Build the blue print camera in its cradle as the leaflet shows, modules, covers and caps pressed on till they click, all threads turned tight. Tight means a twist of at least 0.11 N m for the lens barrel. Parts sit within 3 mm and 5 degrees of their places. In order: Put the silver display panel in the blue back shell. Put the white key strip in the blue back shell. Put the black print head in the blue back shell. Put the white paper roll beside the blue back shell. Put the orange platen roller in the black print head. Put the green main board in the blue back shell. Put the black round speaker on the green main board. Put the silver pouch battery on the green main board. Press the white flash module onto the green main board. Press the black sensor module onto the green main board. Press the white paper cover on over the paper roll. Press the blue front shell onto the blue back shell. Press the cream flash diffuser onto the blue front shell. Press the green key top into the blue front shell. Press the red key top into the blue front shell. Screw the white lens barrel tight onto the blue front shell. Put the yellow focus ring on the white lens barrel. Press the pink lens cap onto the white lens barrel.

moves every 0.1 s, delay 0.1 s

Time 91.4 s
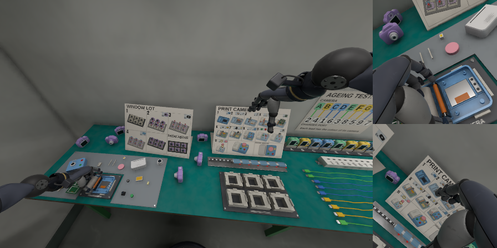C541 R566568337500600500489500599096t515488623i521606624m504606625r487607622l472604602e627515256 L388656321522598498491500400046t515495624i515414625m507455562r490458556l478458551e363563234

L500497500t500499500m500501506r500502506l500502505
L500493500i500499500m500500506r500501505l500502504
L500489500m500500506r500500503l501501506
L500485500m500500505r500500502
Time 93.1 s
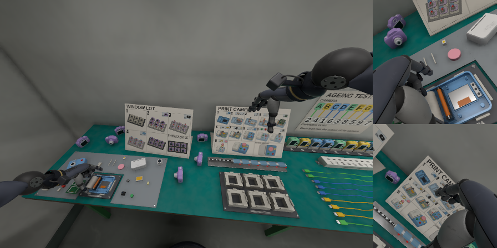C541 R566568337500600500489500599096t515488623i521606624m504606625r487607622l472604602e627514256 L388650321522598498491500400068t515509624i515396624m507457574r490460566l478461560e363561232

hold
Lt500501500
L500499500t500489502i500505501
L499495500t500484500i500512501
L497492500t500483497i500512501
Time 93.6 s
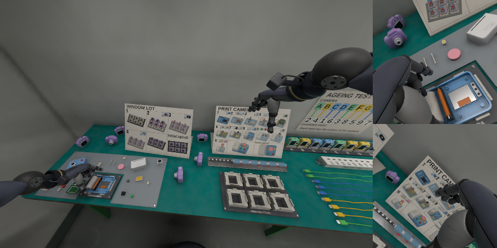C541 R566568337500600500489500599096t515488623i521606624m504606625r487607622l472604602e627514256 L388650321522598498491500400064t515507624i515400626m507457574r490460566l478461560e363561232

L494493501500500501500t500488491
L489495502500501502500t501487484i500508490
L482498503500501503500t501490486i500510485
L477500504500501504500t501488491i501510483
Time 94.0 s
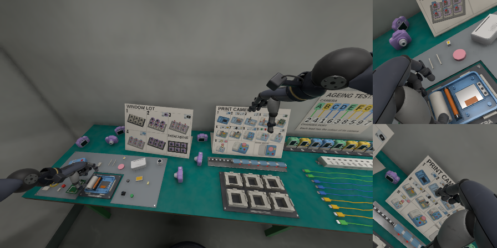C541 R566568337500600500489500599096t515488623i521606624m504606625r487607622l472604602e627515256 L384647322520598498490500400037t516487612i515415622m507457574r490460566l478461560e362561230

L475500505500501504500t500489497i501509490
L474500505501501504500t501488499i502510496
L474500505501502504500t501491499i501510499
L475500505500502504500i502512500e500498506
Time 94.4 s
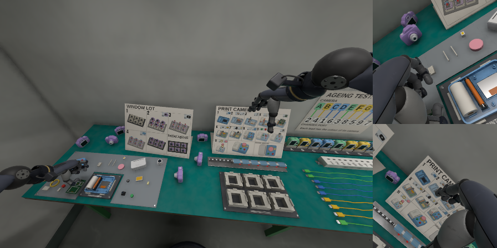C541 R566568337500600500489500599096t515488623i521606624m504606625r487607622l472604602e627514256 L373647324514599499489500401017t517474607i517428608m507457574r490460566l478461560e363561231

L479500504500501504500i500505500
L483501504501500503500t500497500i500505500
L489509501500500502500t499505500i500502499m500500499l500500499
L494514501t500502499i501506498m500500497r500500497l501500498
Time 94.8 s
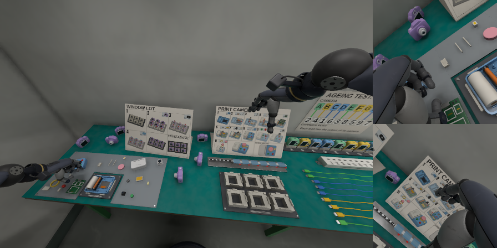C541 R566568337500600500489500599096t515488623i521606624m504606625r487607622l472604602e627515256 L364648326509600499487500401008t517469606i518436608m507457574r490460566l478461560e363561234

L497516501t500500501i500501500m499500500r500500501l501500500
L499513500t500498500i500501500m499500500r499500500l501500500
L500507499t500498501i500499501m500500502r500500502l500500501
Lt500499499i500501500
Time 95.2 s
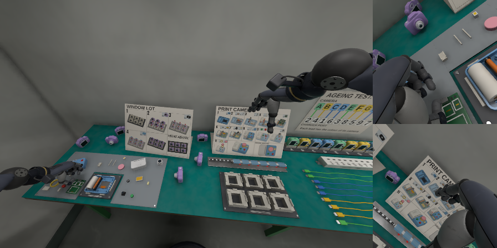C541 R566568337500600500489500599096t515488623i521606624m504606625r487607622l472604602e627515256 L363654326509600499487500401008t517470606i518438607m506457573r490460566l479461559e363564237

L500500500t501497499i501504499m500500499r500500498l500500498
Lt500499500i500499500m500500501r500499500l500501500
L500502500i500499500r500500501
L500509500m500500501r500500501l500500501
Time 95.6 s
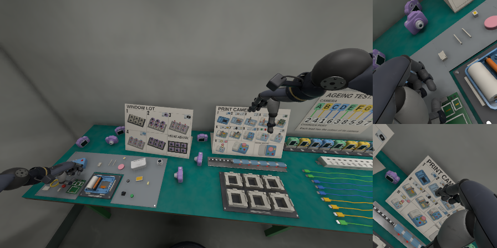C541 R566568337500600500489500599096t515488623i521606624m504606625r487607622l472604602e627515256 L363655326509600499487500401005t518468606i518439607m506457574r490460565l479461559e363564237

L499515501
L498515501
L499512500
L500508499
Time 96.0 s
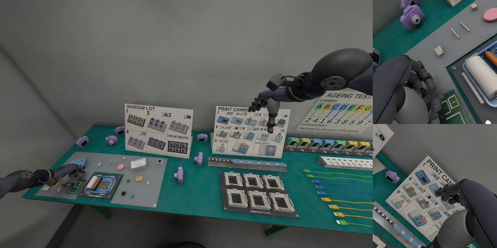C541 R566568337500600500489500599096t515488623i521606624m504606625r487607622l472604602e627515256 L362661326509600499487500401006t517468606i518438608m506457574r490460566l478461559e364566239

L501504500
hold
hold
Lt500495500i500505500
hold
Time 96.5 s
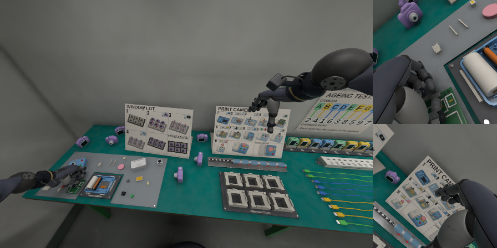C541 R566568337500600500489500599096t515488623i521606624m504606625r487607622l472604602e627515256 L363662326509600499487500401006t517468606i518438608m506457574r490460566l478461559e364568240

hold
Lt500498500i500505500
Li500505500
Lt500499500i500502500
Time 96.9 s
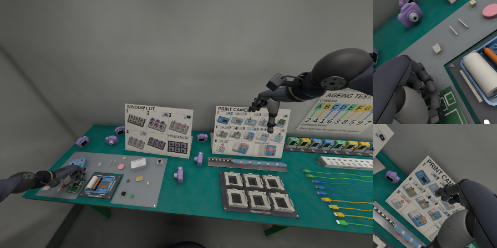C541 R566568337500600500489500599096t515488623i521606624m504606625r487607622l472604602e627515256 L363662326509600499487500401000t517464607i518443608m506457574r490460566l478461559e364568240

Lt500501499i500501499
Lt501498497i501503497m500499498r500500498l501500498
Lm500500497r500500497
L500499500t501496498i501505498m500500497l501500497
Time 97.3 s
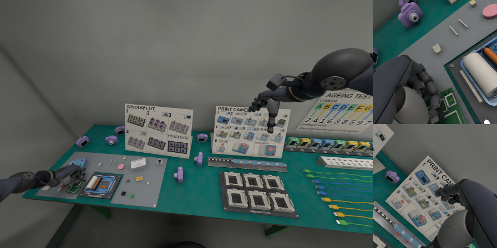C541 R566568337500600500489500599096t515488623i521606624m504606625r487607622l472604602e627515256 L363662326509600499487500401000t517464606i519445608m506457574r490460566l479461559e364568240

L500498500t500495498m500500497r500500497
L500497500t500494498i501505498m500500497r500500497l500500498
L500496499t500493497i501506497m500500497l500500498
L500492499m500500497r500500497l500499498
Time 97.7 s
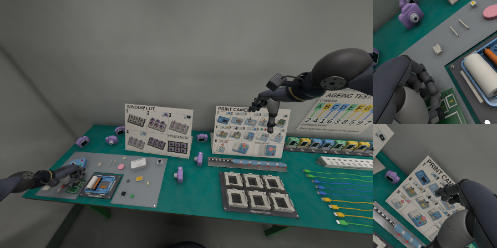C541 R566568337500600500489500599096t515488623i521606624m504606625r487607622l472604602e627515256 L363661326509600499487500401000t518465606i519446608m506456570r490460562l479461556e364567240

L500488500t501493497m500500497l501499498
L500486500
L500487500m500500497r500499497l500499498
L500491500
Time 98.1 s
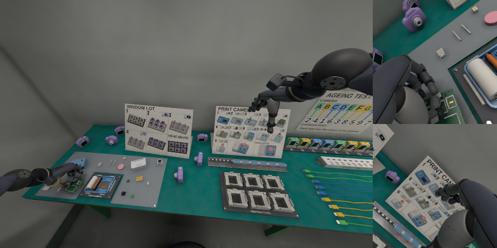C541 R566568337500600500489500599096t515488623i521606624m504606625r487607622l472604602e627515256 L363657326509600499487500401000t517464607i519446608m506456566r490460559l479460553e363565238

hold
Lm500499498r499499499l500499499
hold
L500499500
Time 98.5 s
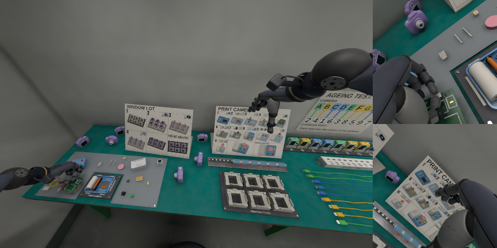C541 R566568337500600500489500599096t515488623i521606624m504606625r487607622l472604602e627515256 L362655326509600499487500401000t517464607i519446608m506456563r490459557l478459552e363564237

L500495500t501493496m500499500r500498499
L501490500
L502486500
L504485500
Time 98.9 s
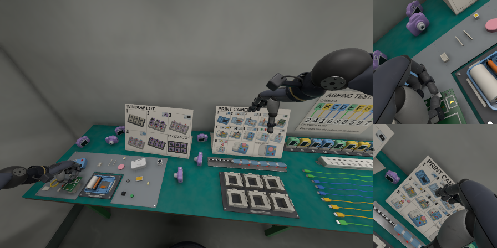C541 R566568337500600500489500599096t515488623i521606624m504606625r487607622l472604602e627515256 L363652326509600499487500401000t517464607i519446608m506455563r490457556l478458551e363563236

L509488500500499500500
L515494501499498499500
L521498501498498499500
L527499501497498499500e499495504
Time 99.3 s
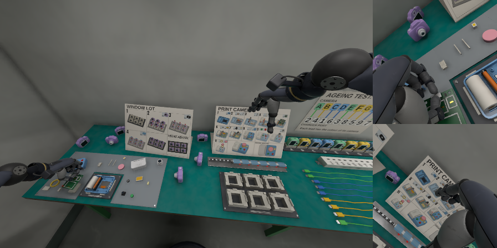C541 R566568337500600500489500599096t515488623i521606624m504606625r487607622l472604602e627515256 L368648326509600498489499401000t517464607i519446608m506455563r490457556l478458551e363562234

L532500502497497499500
L535499503497496499500
L537500501497496498500
L536500501497497498500
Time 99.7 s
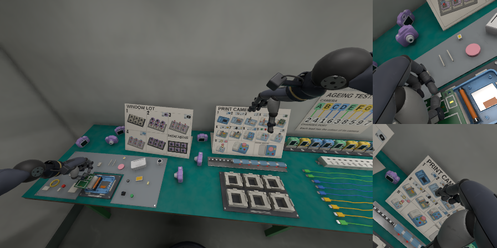C541 R566568337500600500489500599096t515488623i521606624m504606625r487607622l472604602e627514256 L382647327511599494494495400000t517464607i519446608m506455563r490457556l478458551e363560236

L531500501497497498500
L527501502498497498500
L521505501499498499500
L514509500499499499500
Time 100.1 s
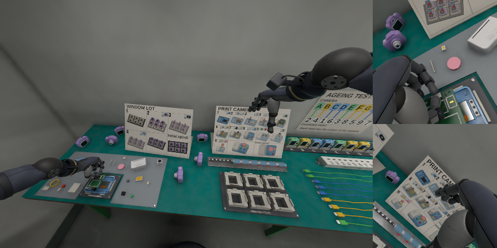C541 R566568337500600500489500599096t515488623i521606624m504606625r487607622l472604602e627514256 L396648327514599491498491400000t517464607i519446608m506455563r490457556l478458551e363561240

L508513500
L503515500
L501513500
L500510500
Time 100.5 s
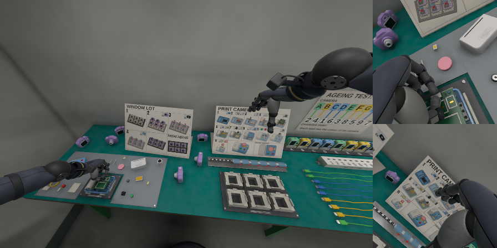C541 R566568337500600500489500599096t515488623i521606624m504606625r487607622l472604602e627515256 L399653327515598491498491400000t517464607i519446608m506455563r490457556l478458551e364563244

L500505500
hold
hold
L500503499
L500506499
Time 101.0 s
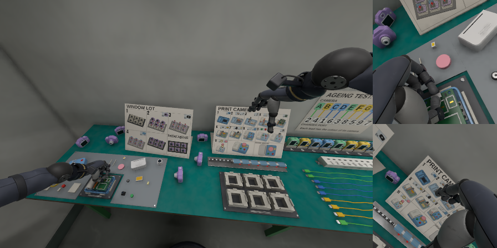C541 R566568337500600500489500599096t515488623i521606624m504606625r487607622l472604602e627515256 L399655327515598491498491400000t517464607i519446608m506455563r490457556l478458551e364564245

L500508500
L500509500
L500507500
L500504500i501505498
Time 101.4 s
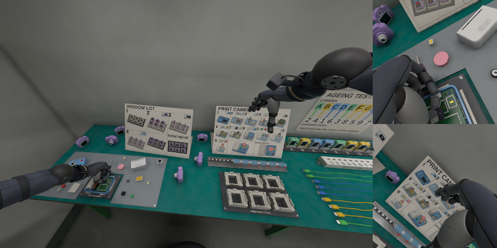C541 R566568337500600500489500599096t515488623i521606624m504606625r487607622l472604602e627515256 L399659327515598491498491400000t517464607i519446608m506455563r490457556l478458551e365565246

L500502500
hold
hold
L500500500t501494497i500504498
L500499500t500498499i500501499
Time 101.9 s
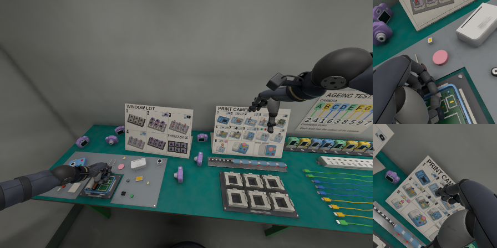C541 R566568337500600500489500599096t515488623i521606624m504606625r487607622l472604602e627515256 L399660327515598491498491400000t517464607i520446608m506455563r490457556l478458551e365566246

Lt500501500i500499500
Lt500502500i500498500
Lt500504501i500496500
L500499500t500504500i499493500m500501503r500502502l500501502
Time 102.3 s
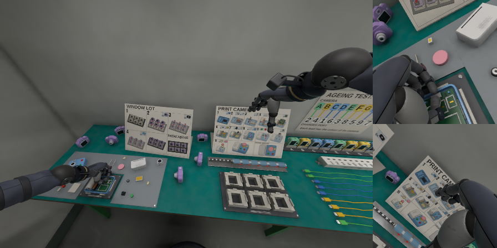C541 R566568337500600500489500599096t515488623i521606624m504606625r487607622l472604602e627515256 L399660327515598491498491400000t517465606i519445608m506455563r490457556l478458551e365565246

L500495500t500502500m500502507r500503504l501502503
L500492500m500502507r500502506l501502506
L500493500m500501507
L500495500t500503500i499497500m500500505r500500503l500500503
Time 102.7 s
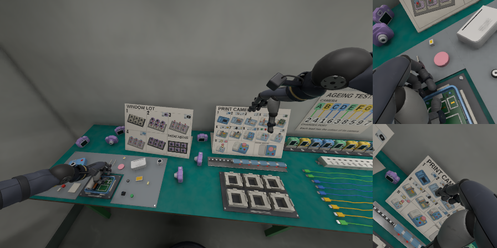C541 R566568337500600500489500599096t515488623i521606624m504606625r487607622l472604602e627515256 L399658327515598491498491400006t517468607i518439608m506457569r490460560l479460554e365565245

L501492500r500500502l500500502
L503489500t500502500r500500502l500500502
L510489499501501501500r500500502
L518492499502501501500r500500502
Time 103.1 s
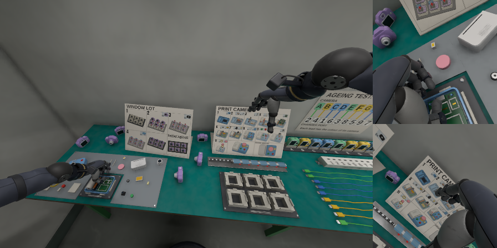C541 R566568337500600500489500599096t515488623i521606624m504606625r487607622l472604602e627514256 L399654327515598491498491400010t517471607i518436608m506457574r490459564l479460558e364564244

L527496498503502501500m500500501r500500502e501500505
L535499498503503502500
L537500498504503502500
L536501497504502501500
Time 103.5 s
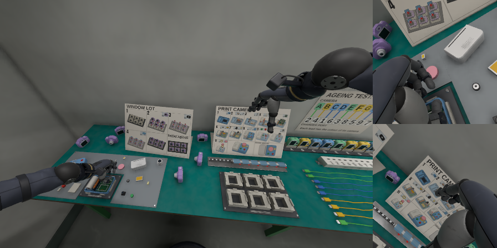C541 R566568337500600500489500599096t515488623i521606624m504606625r487607622l472604602e627514256 L411652327512599494495495400010t517470607i518436608m506457574r490460566l479460559e365564246

L529505498503502501500
L519509499502502501500
L510511499
L503510499
